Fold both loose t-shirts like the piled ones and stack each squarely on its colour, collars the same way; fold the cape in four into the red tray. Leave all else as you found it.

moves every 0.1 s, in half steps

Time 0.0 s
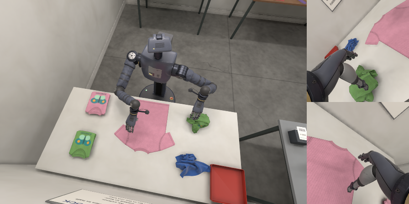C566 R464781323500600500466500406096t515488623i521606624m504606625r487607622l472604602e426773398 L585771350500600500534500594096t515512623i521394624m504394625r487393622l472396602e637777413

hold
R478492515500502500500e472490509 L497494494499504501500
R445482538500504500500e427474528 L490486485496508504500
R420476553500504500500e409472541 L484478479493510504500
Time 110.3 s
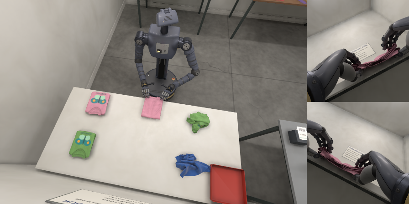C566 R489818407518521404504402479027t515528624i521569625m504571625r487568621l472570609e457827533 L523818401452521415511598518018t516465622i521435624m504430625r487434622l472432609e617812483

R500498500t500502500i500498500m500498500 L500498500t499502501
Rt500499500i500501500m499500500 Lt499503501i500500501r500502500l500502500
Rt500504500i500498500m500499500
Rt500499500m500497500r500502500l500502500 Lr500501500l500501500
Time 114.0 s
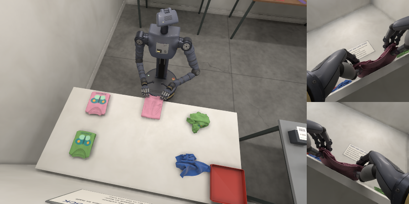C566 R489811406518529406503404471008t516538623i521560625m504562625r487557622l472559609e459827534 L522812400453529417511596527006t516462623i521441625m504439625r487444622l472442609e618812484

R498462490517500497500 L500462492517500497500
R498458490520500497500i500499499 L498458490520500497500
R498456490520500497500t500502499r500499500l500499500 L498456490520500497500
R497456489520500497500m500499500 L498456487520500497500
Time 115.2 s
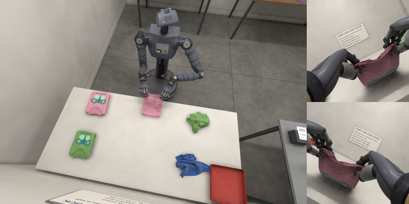C566 R488787396523567429496428431007t516538624i521560625m504560625r487556622l473558609e472824508 L521787390456566439518573566006t515462624i521441625m504439625r487445622l472442609e621793461

R495460473523500496500t500502499e464468419 L496460475524500495500m500501500l500501500
R494458475523500496500r500499500l500499500e461462419 L496458475524500498500t500497499
R495458476523500496500e459454421 L496458475524500498500
R496456477523500496500t500503500e458448422 L496456477523500496500
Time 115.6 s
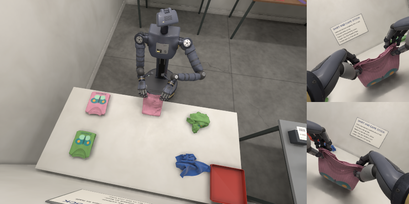C566 R487778391525577441494441420006t516538623i521559625m504560625r487555622l473557609e464816490 L520779385458577452520559578006t515462623i521442625m504440625r487445622l472443609e619783451

R498454479523500496500e458442425 L495454479523500496500
R497452480523500496500t500504499e461438430 L495452482523500496500
R495452482521500498500i500498499m500498500r500499500e464434436 L497450483520500497500
R497450483520500497500l500499500e466432440 L498450482520500497500
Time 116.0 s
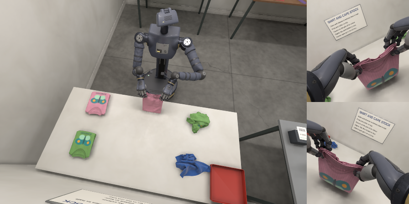C566 R486769387526585455492455411006t516538624i521559625m504560625r487555622l473557609e455803475 L519769381460585465521545587006t515462624i521442625m504440625r487445622l472443609e614772444

R498448484520500497500e467428444 L498448482520500497500
R497446483520500497500e470422450 L497446483520500497500
R497444483520500497500e475418454 L495444485520500497500
R497442486520500497500e476416458 L497442486520500497500
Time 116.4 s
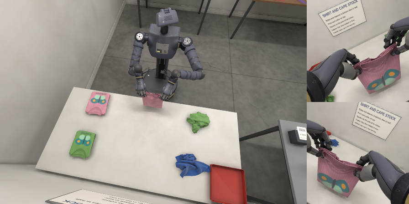C566 R486758383528590468491469405005t516538624i521559625m504559625r487554622l473556609e449786464 L519758378463590479522531592006t515462624i521442625m504440625r487445622l472443609e608762438

R497442486520500497500e479414464 L498442484520500497500
R497440486520500497500e478408468 L500442486520500497500
R500446489517498497500e478414477 L497446489518500498500
R498468493510500498500e486448489 L497466494510500498500
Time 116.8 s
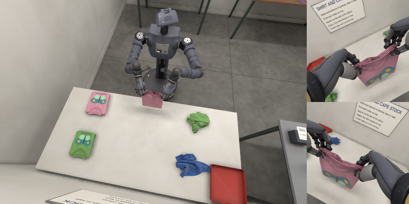C566 R485746381531593482491484402005t516538624i521558625m504559625r487554622l473556609e444767457 L518746376465593493523516596006t515462624i521442625m504440625r487445622l472443609e600751434

R499488499e497484497
hold
hold
R500500500
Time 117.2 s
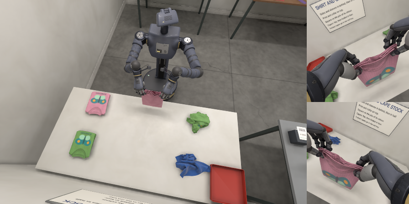C566 R485744381531594483491485402005t516538624i521558625m504559625r487554622l473556609e444765457 L518744375465594493523515596006t515462624i521442625m504440625r487445622l472443609e600749434

hold
R499500499 L500500500
R499502499 L501502499
hold
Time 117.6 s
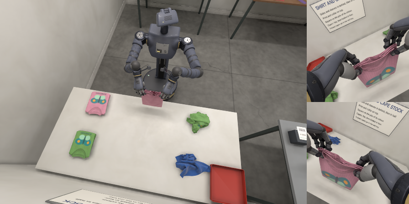C566 R485745381531594483491485402005t516538624i521558625m504559625r487554622l473556609e444765457 L518745375465593493523515596006t515462624i521442625m504440625r487445622l472443609e600749434

hold
hold
hold
hold
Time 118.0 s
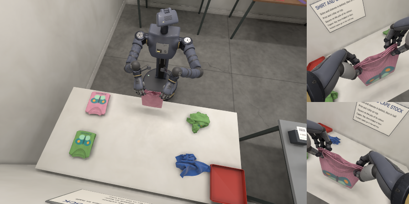C566 R485745381531594483491485402005t516538624i521558625m504559625r487554622l473556609e444765457 L518745375465593493523515596006t515462624i521442625m504440625r487445622l472443609e600749434

hold
hold
hold
hold
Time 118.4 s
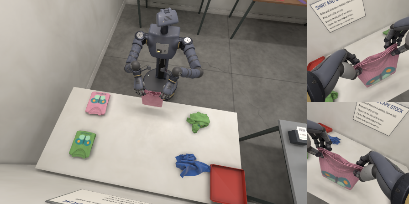C566 R485745381531594483491485402005t516538624i521558625m504559625r487554622l473556609e444765457 L518745375465593493523515596006t515462624i521442625m504440625r487445622l472443609e600749434

hold
hold
hold
hold
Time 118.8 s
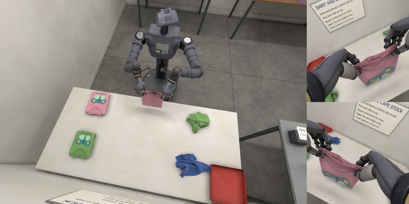C566 R485745381531594483491485402005t516538624i521558625m504559625r487554622l473556609e444765457 L518745375465593493523516596006t515462624i521442625m504440625r487445622l472443609e600749434

hold
hold
hold
hold
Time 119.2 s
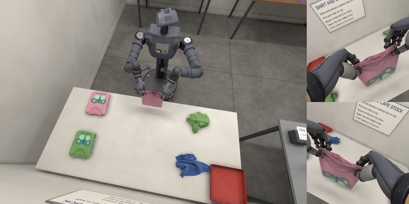C566 R485745381531594483491485402005t516538624i521558625m504559625r487554622l473556609e444765457 L518745375465593493523516596006t515462624i521442625m504440625r487445622l472443609e600749434

hold
hold
R500498500 L500498500
R500490500e500490500 L500490500e503488500
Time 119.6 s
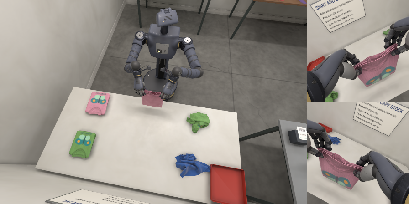C566 R485744381531594483491485402005t516538624i521558625m504559625r487554622l473556609e444765457 L518745375465593493523515596006t515462624i521442625m504440625r487445622l472443609e600749434

R500476500e500476500 L501476501e503474500
R500460503e500462500 L500460503e500460500
R500450503e500452500 L500450503e499452499
R500442503e500446497 L499444501e496448499
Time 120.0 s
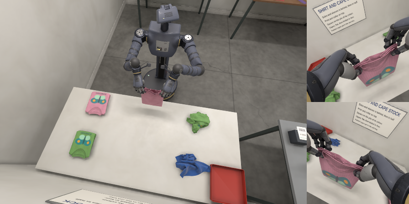C566 R485735381531593483491485402005t516538624i521558625m504559625r487554622l473556609e444757456 L518735375465593493523516596006t515462624i521442625m504440625r487445622l472443609e600742434

R500452500e501454499 L500452500e497456500
R500458500e500458500 L500458500e500458500
R500462500e499460501 L500460500e501458501
R500466500e497464503 L501466501e503462500
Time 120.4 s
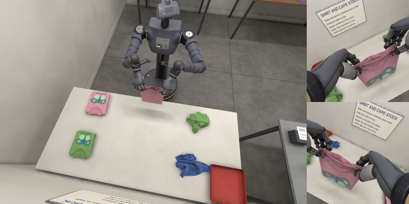C566 R485726381531594483491485402005t516538624i521558625m504559625r487554622l473556609e444747456 L518726375465593493523515596006t515462624i521442625m504440625r487445622l472443609e600732434

R500482500 L501482501e504478501
L500496500
R500500500
hold
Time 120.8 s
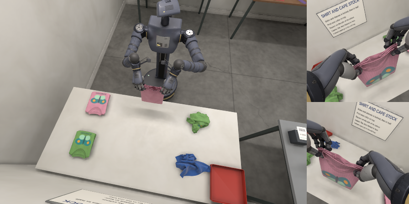C566 R485725380531594483491485402005t516538624i521558625m504559625r487554622l473556609e444745457 L518725375465594493523515596006t515462624i521442625m504440625r487445622l472443609e600729434

hold
hold
hold
B500500495
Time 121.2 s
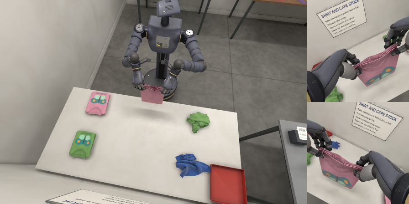C566 R485725381531594483491485402005t516538624i521558625m504559625r487554622l473556609e444745457 L518725375465593493523516596006t515462624i521442625m504440625r487445622l472443609e600729434

B500500485
B500500473
R494500503 L494498503 B500500463
R493500502 B500500453
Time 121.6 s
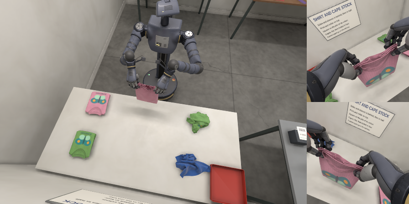C566 R471725385529594480482485403005t516538624i521558625m504559625r487554622l473556609e438745463 L504725377465593496531515594006t515462624i521442625m504440625r487445622l472443609e592729429

L496498502 B500500445
R499498501 B500500438
L499500501 B500500432
R497498503 B500500426
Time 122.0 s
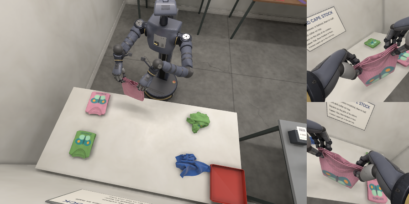C566 R442725399525594475464485408005t515538624i521558625m504559625r487554622l473556609e425745480 L473725384465593503549515586006t515462624i521442625m504440625r487445622l472443609e571729419

L497498503 B500500422
L497498503 B500500420
B500500420
B500500421
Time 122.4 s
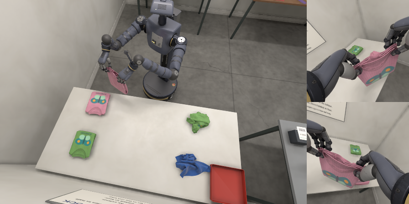C566 R410725424518593470443485419005t515538624i521559625m504559625r487554622l473556609e414745507 L436725402467594512568515572006t515462624i521442625m504440625r487445622l472443609e541729413

B500500423
B500500427
B500500432
B500500438
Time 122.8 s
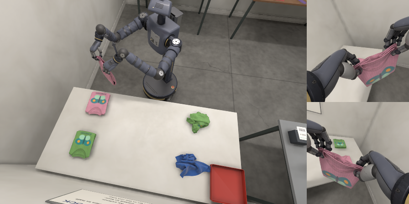C566 R388725452511593466427485433005t515538624i521559625m504559625r487554622l473556609e409745533 L409725425470594518582515556006t515462624i521442625m504440625r487445622l472443609e512729413

B500500446
R504498498 L503498497 B500500455
B500500465
B500500475
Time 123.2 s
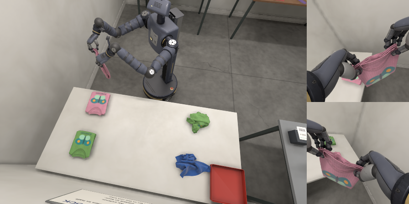C566 R378725470507593465419485443005t515538624i521559625m504559625r487554622l473556609e409745549 L395725441472594522588515545006t515462624i521442625m504440625r487445622l472443609e494729417

R503500497 L503500497 B500500486
R503500494 L504500496 B501500495
B507500500
B515500501
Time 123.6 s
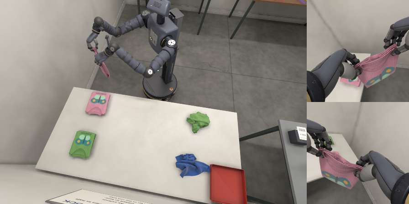C566 R376724471506593465418484445005t515538624i521559625m504559625r487554622l473556609e409745552 L393724442472593522589516543006t515462624i521442625m504440625r487445622l472443609e491729417

B525500501
L493504499501500499500 B534500501
B542500500
R496502499 B548500500
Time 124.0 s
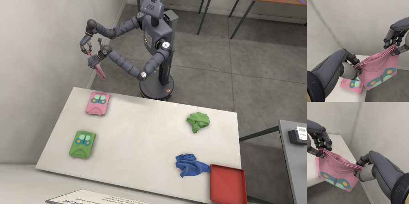C566 R362725463506594465418485445005t515538624i521559625m504559625r487554622l473556609e397745545 L379725434473593523589515544006t515462624i521442625m504440625r487445622l472443609e479729410

B554500500
B559500500
B563500500
B566500501
